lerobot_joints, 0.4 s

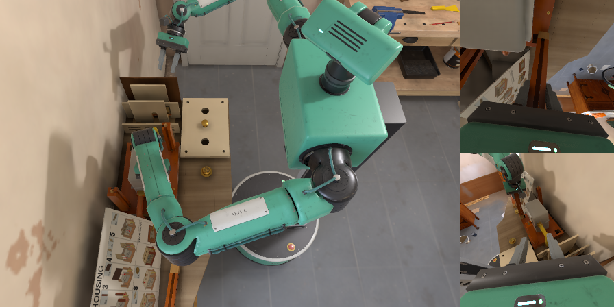R joints 57 79 -65 109 -48 48 -65, 545 -311 365, 27 80 -53, 95 -32 0, 41. L joints 82 19 -101 89 -102 108 -22, 566 132 230, -11 51 -85, -99 2 14, 32. Torso joints 859. Base. Camera 371 506 1283, -6 -44 -90, -100 3 5
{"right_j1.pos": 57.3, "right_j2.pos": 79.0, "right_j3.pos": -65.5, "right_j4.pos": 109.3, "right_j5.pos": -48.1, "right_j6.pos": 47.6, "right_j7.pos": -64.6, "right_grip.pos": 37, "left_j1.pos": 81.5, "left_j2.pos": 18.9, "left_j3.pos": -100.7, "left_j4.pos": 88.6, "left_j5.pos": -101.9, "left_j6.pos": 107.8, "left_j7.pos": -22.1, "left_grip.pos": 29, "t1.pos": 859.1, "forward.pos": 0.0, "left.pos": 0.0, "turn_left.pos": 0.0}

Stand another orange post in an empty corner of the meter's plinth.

{"right_j1.pos": 57.4, "right_j2.pos": 79.0, "right_j3.pos": -65.4, "right_j4.pos": 109.4, "right_j5.pos": -48.1, "right_j6.pos": 47.7, "right_j7.pos": -64.5, "right_grip.pos": 37, "left_j1.pos": 84.7, "left_j2.pos": 17.7, "left_j3.pos": -107.7, "left_j4.pos": 85.5, "left_j5.pos": -98.8, "left_j6.pos": 103.1, "left_j7.pos": -23.8, "left_grip.pos": 20, "t1.pos": 858.0, "forward.pos": 0.0, "left.pos": 0.0, "turn_left.pos": 0.0}
